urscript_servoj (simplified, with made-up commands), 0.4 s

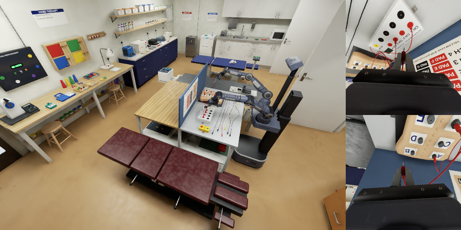R joints -1 56 -1 27 -19 62 -16, 779 -279 261, 56 -2 -83, -19 97 -15, 11. L joints 17 49 7 29 -3 79 -68, 693 370 251, 38 -28 -88, 75 65 12, 11. Torso joints 522. Base. Camera 474 1802 1270, 34 -69 -64, -90 -43 -2
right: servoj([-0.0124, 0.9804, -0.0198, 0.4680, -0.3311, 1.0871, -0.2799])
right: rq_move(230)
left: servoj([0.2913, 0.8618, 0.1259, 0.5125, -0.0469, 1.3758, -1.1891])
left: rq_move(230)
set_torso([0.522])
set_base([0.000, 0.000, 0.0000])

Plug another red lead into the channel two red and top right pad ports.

right: servoj([-0.0248, 1.1352, -0.0399, 0.4194, -0.3104, 0.8431, -0.0434])
right: rq_move(255)
left: servoj([0.3766, 1.0032, 0.2277, 0.5496, 0.1038, 1.1188, -1.1460])
left: rq_move(255)
set_base([0.000, 0.000, -0.0001])
